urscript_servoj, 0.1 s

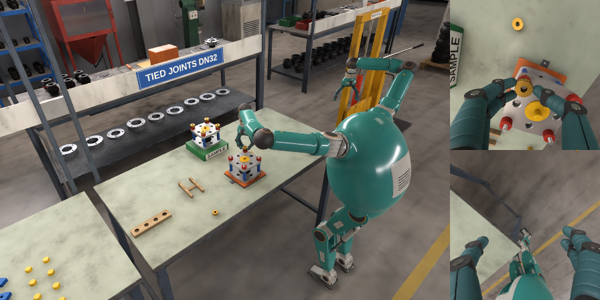R joints 29 123 -3 111 123 -87 156, 366 -412 221, 0 0 -100, -66 -75 1, 121, tips 0 -70 145, 12 68 146, -12 68 147. L joints 106 89 -83 98 -76 87 -129, 486 374 144, 1 0 -100, -94 -33 -1, 25, tips 0 21 144, 12 -22 146, -12 -21 146. Torso joints 441. Base. Camera -565 1326 1111, 65 -50 -57, -63 -77 -5
servoj([0.5113, 2.1481, -0.0474, 1.9342, 2.1433, -1.5138, 2.7170]) # right
rq_move(11) # right
set_thumb([0.000, -0.070, 0.145]) # right
set_index([0.012, 0.068, 0.146]) # right
set_middle([-0.012, 0.068, 0.147]) # right
servoj([1.8530, 1.5593, -1.4426, 1.7177, -1.3181, 1.5192, -2.2435]) # left
rq_move(204) # left
set_thumb([0.000, 0.021, 0.144]) # left
set_index([0.012, -0.022, 0.146]) # left
set_middle([-0.012, -0.021, 0.146]) # left
set_torso([0.441])
set_base([0.000, 0.000, 0.0000])

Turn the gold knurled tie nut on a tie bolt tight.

servoj([0.5092, 2.1480, -0.0454, 1.9336, 2.1433, -1.5137, 2.7170]) # right
rq_move(12) # right
set_thumb([0.000, -0.069, 0.145]) # right
set_index([0.012, 0.068, 0.147]) # right
servoj([1.8634, 1.5540, -1.4555, 1.7114, -1.3123, 1.5208, -1.7390]) # left
rq_move(202) # left
set_thumb([0.000, 0.022, 0.143]) # left
set_base([0.000, 0.000, -0.0001])
